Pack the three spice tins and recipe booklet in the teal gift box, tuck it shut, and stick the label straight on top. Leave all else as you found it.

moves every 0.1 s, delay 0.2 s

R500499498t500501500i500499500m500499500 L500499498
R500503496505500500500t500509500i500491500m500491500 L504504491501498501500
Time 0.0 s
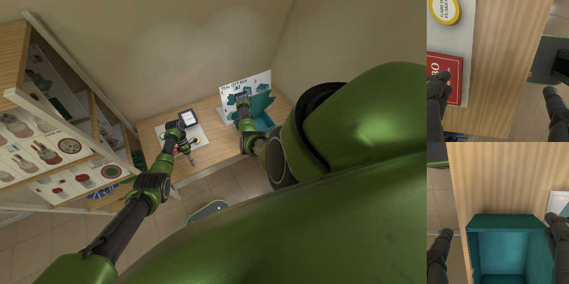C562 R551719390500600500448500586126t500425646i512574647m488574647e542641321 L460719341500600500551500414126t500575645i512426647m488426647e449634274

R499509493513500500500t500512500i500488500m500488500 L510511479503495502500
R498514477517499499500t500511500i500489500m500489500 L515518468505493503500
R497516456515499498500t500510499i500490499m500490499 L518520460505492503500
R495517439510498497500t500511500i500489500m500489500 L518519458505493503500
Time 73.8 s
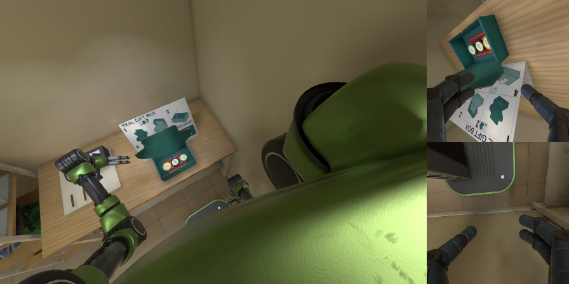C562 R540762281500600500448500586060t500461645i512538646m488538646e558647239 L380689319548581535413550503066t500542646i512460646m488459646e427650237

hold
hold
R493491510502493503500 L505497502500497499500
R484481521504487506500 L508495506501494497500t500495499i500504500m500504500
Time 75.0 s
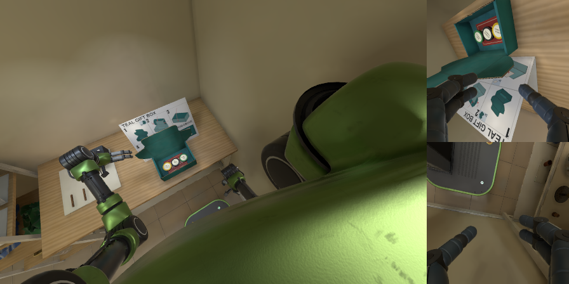C562 R527747298485599508425483564060t500461645i512538646m488538646e562647241 L385686324547577543417555492059t500539646i512463646m488463646e429650238

R468463544507480509500 L510498510501491496500
R468463544506480509500 L510499509501492496500
R468462544506480509500 L508499506501494497500
R468462544506480509500
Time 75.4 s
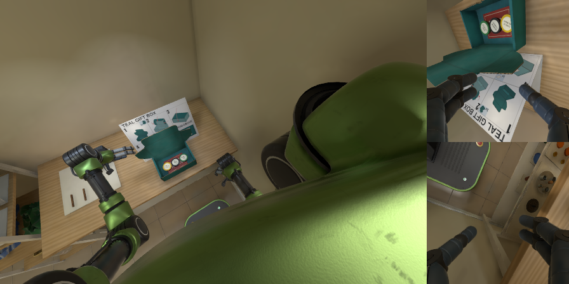C562 R515734314471595510414470541060t500461645i512538646m488538646e559649245 L389684328546574549422560483060t500539645i512462646m488462646e430651238

R468462544507480508500
R468462544507480508500
R469462544507481508500
R469462544507481509500
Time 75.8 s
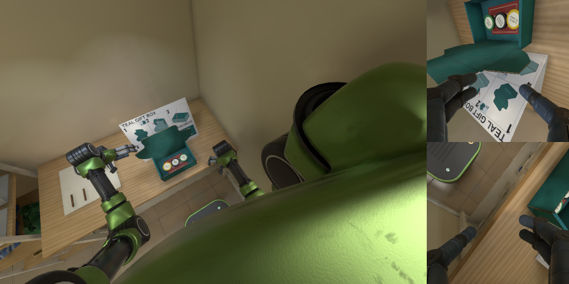C562 R504721328460591509411459518060t500461645i512538646m488538646e553652252 L391683330545573552424562479060t500539645i512462646m488462646e430651238

R468461544506481509500
R468461544506481509500
R468462544506482508500
R468462545507482508500
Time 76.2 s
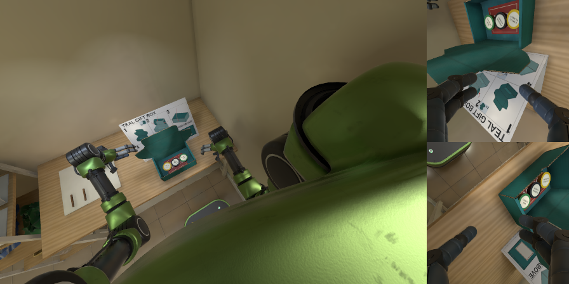C562 R493709343450586505414450495060t500461645i512538646m488538646e547654263 L391683330545572552424562479060t500539645i512462646m488462646e430651238

R467462545507481508500
R467463544506481508500
R467464542506481509500
R468468540506480509500
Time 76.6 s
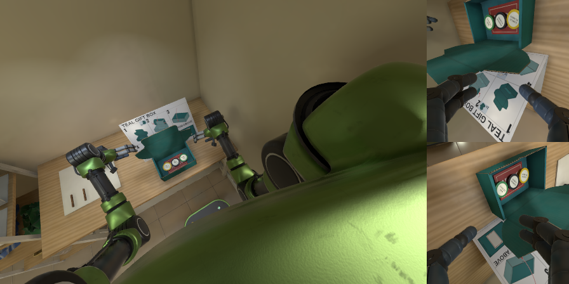C562 R483698356442582500421444476060t500461645i512538646m488538646e539655277 L391683330545572552424562479060t500539645i512462646m488462646e431651237

R471476533507480509500
R476484525507481509500
R484492514505486506500
R492496506503493504500
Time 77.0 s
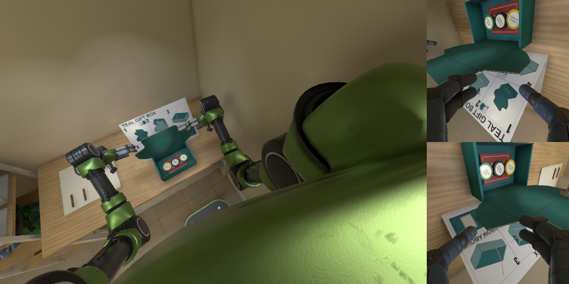C562 R471686371435575490436439453060t500461645i512538646m488538646e532652292 L391683330545572552424562479060t500539645i512462646m488462646e431651237

hold
hold
R501499499
hold
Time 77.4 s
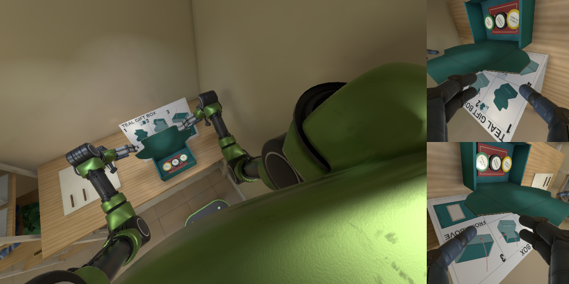C562 R466684375432572485446438443060t500461645i512538646m488538646e531651296 L391683330545572552424562480060t500539645i512462646m488462646e431651237

hold
hold
R501499498 L501499499
hold
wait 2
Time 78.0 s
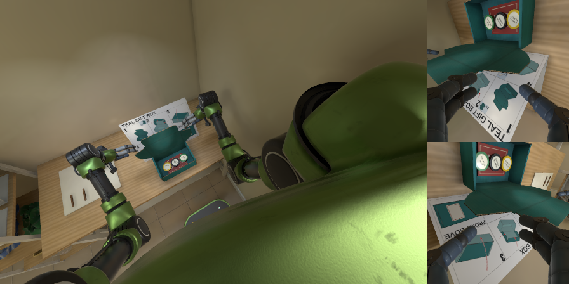C562 R467683375432572485446438443060t500461645i512538646m488538646e531651296 L391683330545572552424562479060t500539645i512462646m488462646e431651237

hold
R490511496 L509511508
R480522494 L516522516
R475527492 L519527519
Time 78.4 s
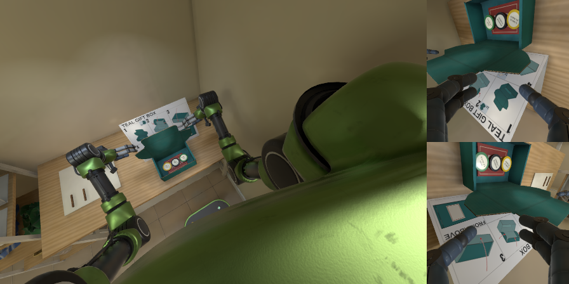C562 R467683375432572485446438443060t500461645i512538646m488538646e531651296 L391683330545572552424562480060t500539645i512462646m488462646e431651237

R478524494 L517524517
R483518494499502500500 L513518512500498499500
R489514495497504499500 L510514508498496498500
R494508495495506498500 L507508503496494496500
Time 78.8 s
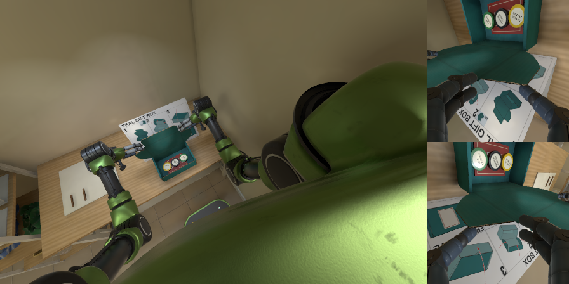C562 R460691373432572485446438443060t500461645i512538646m488538646e529651296 L396691335545573552424562480060t500539645i512462646m488462646e432651238

R496505495493508496500 L506505500494492496500
R497503495492509495500m500504501 L506503499492491496500m500495501
R498501496492510494500m500506501 L505502499491490496500m500493501
R500499497492510494500m500503500 L503500499490490495500m500496500
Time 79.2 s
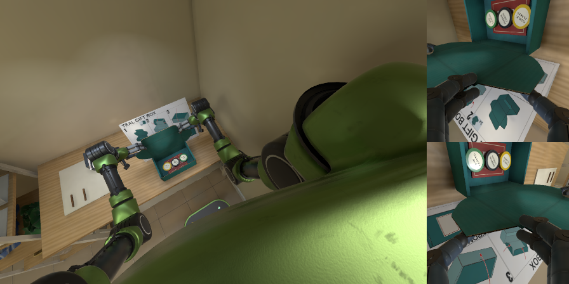C562 R457694372432572485441435451058t500461645i512538646m488534646e528651297 L398694337545572553429564472058t500540645i512462646m488466646e432650240

R501499497491510494500m500501500 L502499498490490494500t500499500
R501499497490510494500 L502498498490491494500
R500498498490510494500m500499500 L502498499490491494500m500501500
R500498499490509495500 L502499499491490494500
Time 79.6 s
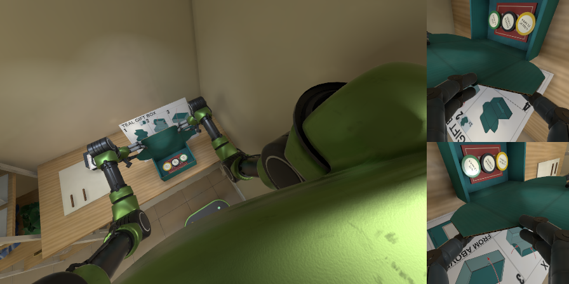C562 R457695371435575486433435463061t500460646i512538646m488539647e526650298 L399695337543575550436565459061t500540645i512462646m488461647e431649242

R500499498490509495500 L501499500491490493500
R500499498489510496500i500501501 L501499500491490493500i500498500
R500499497488510496500 L502498499491490492500t500498500
R500499496486513497500t500502500 L504499498491488490500
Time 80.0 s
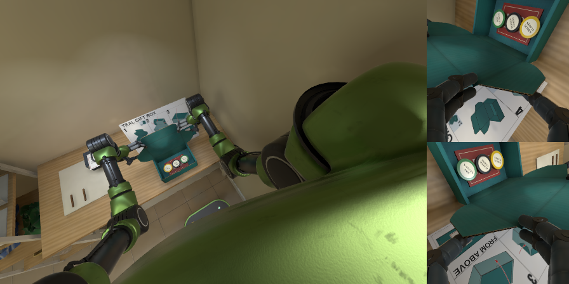C562 R457695371438577484426436480060t500460646i512537646m488538647e524648302 L399695336544577546447564444060t500540645i512463646m488462647e429648246

R500499494485514497500i500502500 L505499496491486487500i500498501
R500499494485512499500 L505499496492487486500i500497501
R500499494486509502500i500503500 L505499497494491486500
R500499495486506504500 L504499498496494487500
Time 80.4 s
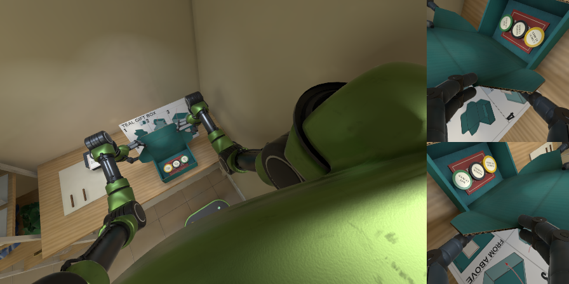C562 R457695370439577481422437497060t500460646i512537647m488538647e522646305 L400695336546577544460563433060t500539645i512463646m488462647e427646249

R500500496487504505500 L504500499498496487500
R499500495485503508500i500502500 L505500498500497483500
R498500494483502511500t500502500 L506500498502497480500i500499499
R498500494483502512500 L506500498503498480500
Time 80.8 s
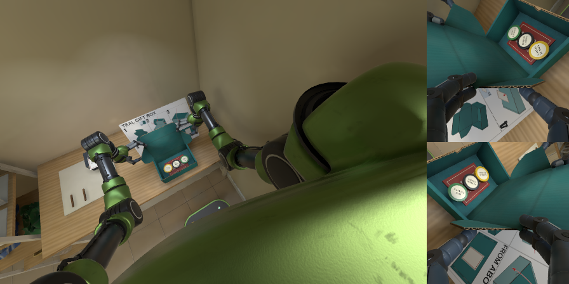C562 R457695368434571474425436515060t500461646i512538647m488538647e522645309 L402695336554571545477564427061t500539645i512461647m488462647e424644251

R498500495486501511500 L505500499503499482500
R498499497488500510500 L504499500503500485500t500498501
R498499497489499510500 L504499500504501486500
R498499495488498512500i500501500 L505499500506502484500
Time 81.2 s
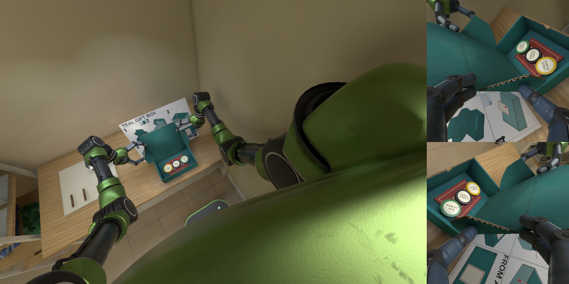C562 R456695366426556463434431528060t500461646i512539647m488538647e523643313 L404695335568556547493569428061t500539645i512461646m488462647e420643252

R497500494488498515500 L507500500508503481500t500498500
R497501493487497518500i500500499 L508501500510504480500i500499500
R497501493488496519500 L508501500510504481500i500500501
R498500495492497514500 L506500499508503486500
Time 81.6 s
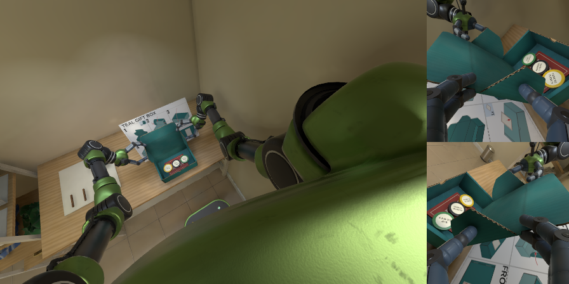C562 R455694365420540455443426536060t500461646i512538647m488538647e523641318 L405694336578539549505574433060t500539646i512462646m488462647e415640254

hold
L502499499t500499499
Li500500499
Lm500501500
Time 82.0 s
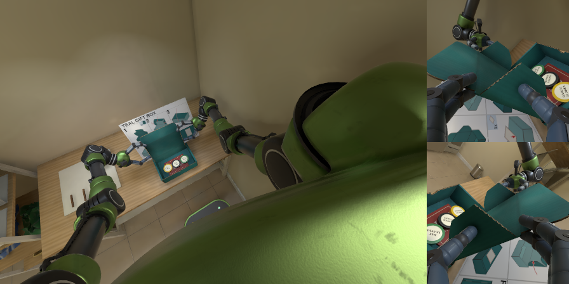C562 R454694364417524450453422541059t500461646i512537646m488538647e522637323 L407694335584524549514578438060t500539646i512462647m488462647e411636258

Ri500502501
R501500496500500501500t500501499 L502499497501499501500
R507501487505500504500 L508501488506500503500
R514502475510500508500 L515502477512500506500
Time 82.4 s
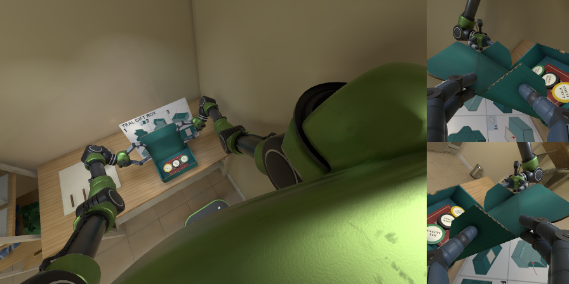C562 R454694364417523450453422541059t500461646i512538646m488538647e522637323 L407694336584523549514578439060t500539645i512463646m488462647e410636258

R518503469515500511500 L519504471517500508500
R517504470518500512500 L519504471519500510500
R515506473519500512500t500500501 L517507474520500511500i500498500
R513510476520501512500 L515510477520500511500
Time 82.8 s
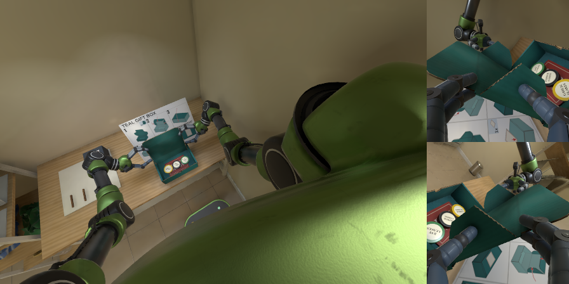C563 R458695358415522452458416534059t500462645i512538647m488538647e527644312 L410695330583523551510584447059t500539645i512463646m488462647e418643248

R512513478520501512500 L514513478521500512500
R512515478521500513500 L513515479521500512500t500500501i500499501
R512516478521500513500 L513516479521500512500
R512518478522500513500 L513518479521500513500
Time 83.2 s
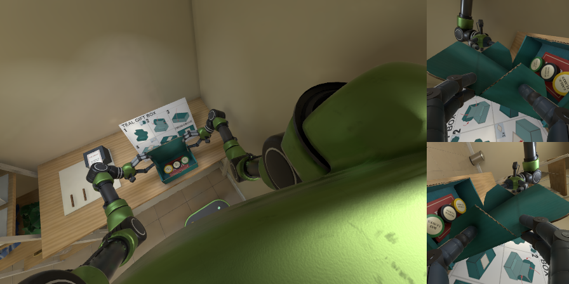C562 R462699350412520457472405512060t500462645i512538647m488538647e533651298 L415699323580521556496595470059t500538645i512462646m488462647e427650236

R511520479521500513500i500499500 L513520480521500513500t500501500
R511521481521501512500t500499501 L512521482521499513500t500501500
R510521483521502510500m500498500 L510521484519498514500
R509520486521504507500t500499500 L508521485517496514500t500501500m500503500
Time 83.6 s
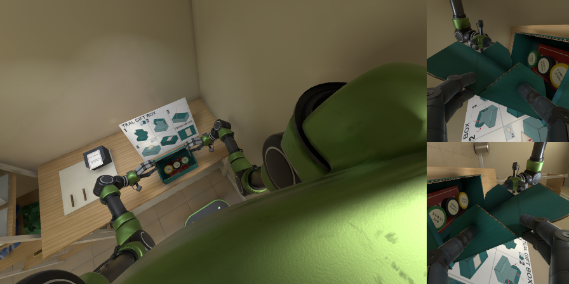C562 R466704344409517461487402488060t500462645i512539647m488539647e538654285 L418704316577518561482598494060t500538646i512461647m488461647e436654226

R508517489519507504500m500497500 L506517487513494514500i500501500
R507512491515509501500 L504512490508492513500t500501500
R506509493513510499500m500496500 L503508492505490512500m500504500
R506507494512510498500 L503507492504490511500i500500499
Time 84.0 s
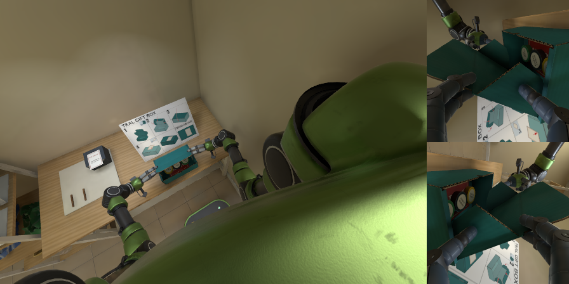C562 R468710341407517468493405469061t500461646i512538647m488540647e541655275 L420710312573517566469595510061t500539646i512461647m488460647e444655218

R506508494512509499500 L503508493505490511500m500505499
R505510494512508500500m500495500 L503510493506491511500
R505511494513508501500i500501499m500494499 L503511493507492511500m500506499
R505511494513508502500 L503511493507492511500
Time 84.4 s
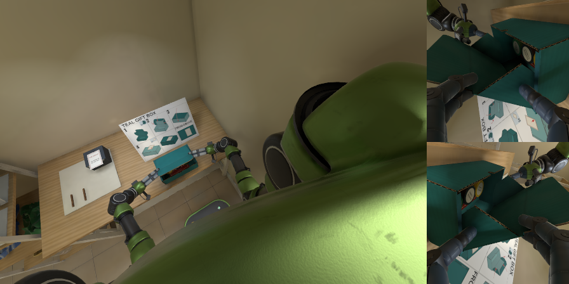C562 R470713340404522481489411456061t500461646i512537647m488540647e544655265 L420713310563522574456589511061t500540646i512464646m488460647e452655211

R505512494514508502500m500493499 L503512493508492511500m500507500
R505513495514508502500i500503500 L502513493509492511500i500497501
R505514495514509502500m500493499 L502514493509491511500m500507500
R505514495514509503500 L502514494510492511500m500507500
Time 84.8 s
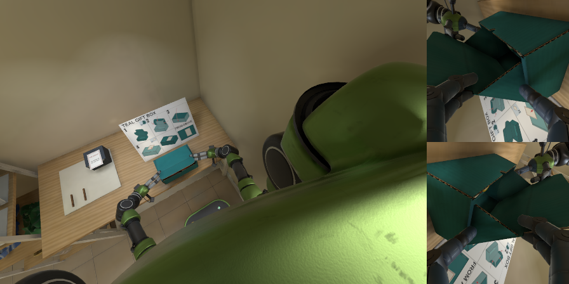C562 R471717338402521494486419443060t500461646i512536646m488540647e546654258 L421717308553522582443581515060t500540646i512464646m488460647e457654206

R504518495515506506500i500503501 L503517495512494511500i500497500
R503522496517503508500m500493499 L502522496515496511500m500508499
R508520499514502507500i500503501 L497520493512498508500
R514513504i500503500m500493500 L490513490507498505500
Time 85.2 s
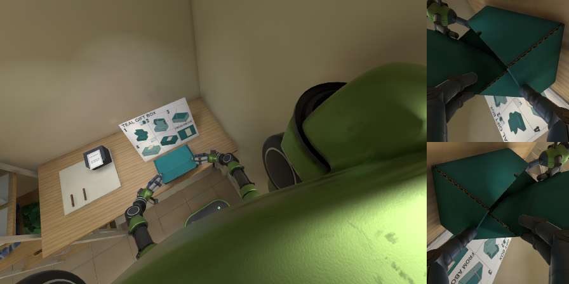C562 R472721337401516504485428432060t500461646i512537646m488538646e548653254 L421721307544516588433571520060t500540646i512463647m488462647e460653203

R523504508 L482504484
R531500511 L475499478
R528498509i500499500m500497500 L479498479i500499500m500502500
R518498505i500498500m500503500 L487499487i500501500m500496501
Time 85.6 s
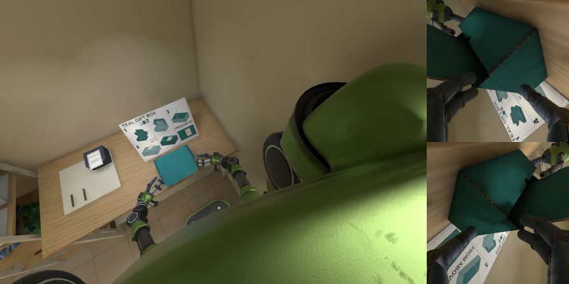C562 R478726338401511507487435425059t500461646i512540647m488534646e546653255 L418725303541511590428565525059t500540646i512461647m488466646e459654205

Rm500505500 Lm500495501
Rm500505500 Li500502500m500495500
L500499499
L500499499i500501500
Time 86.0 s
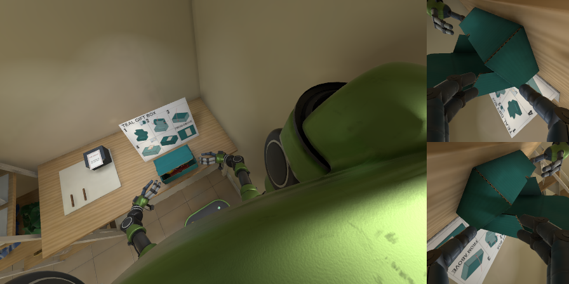C562 R483725340401511507487435425059t500461646i512539647m488535646e544653256 L414725299541511590428565525060t500540646i512461647m488464647e460654208

R500500502500500498500t500494500i500505500m500507500 L500498499498501501500
R497499512499499494500t500486500i500514500m500515500 L501493498492503504500
R494499522498498489500t500486500i500514500m500515500 L502489496485505506500
R491497531497497486500 L505487493480506508500
R489496535496497485500 L509487491478506509500
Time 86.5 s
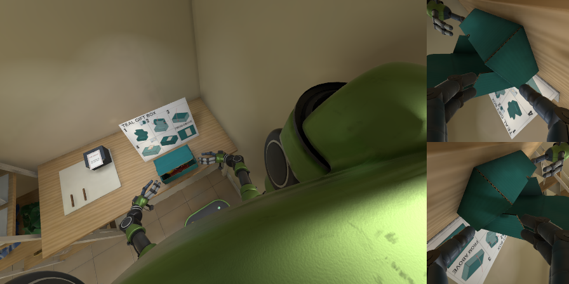C562 R483725341401513507486435425070t500456646i512543647m488543647e544654256 L414725299542514590428565524061t500540646i512462647m488462646e461654207

R486495538496496486500 L514484489478506509500
R482493539496496486500 L518477487479507510500
R479489537497496487500 L524465484480508509500
R477484534497496487500 L527454483482508509500
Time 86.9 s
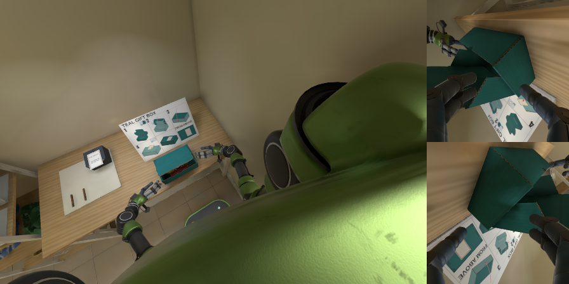C562 R480725350404527503479435427089t500446646i512552647m488553646e543655264 L416722297545535582424563515061t500540646i512462647m488462646e466652201

R474481529496496488500 L529447485484507508500
R472479525496495488500 L529443487487506507500
R470478520496495488500 L529442491489506506500
R468479515496494488500 L529442495490506506500
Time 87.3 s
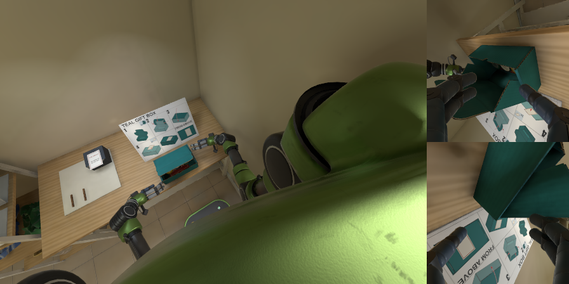C562 R473722362409540497473435429089t500446646i512553647m488553646e541655275 L423711291547557567418557508061t500540646i512462647m488462646e470649190

R466482506495494489500 L530444499491506506500
R464487497495494490500 L531445504493505505500
R464491490495494491500 L533448509494505505500
R465495485496494491500 L535453516494506505500
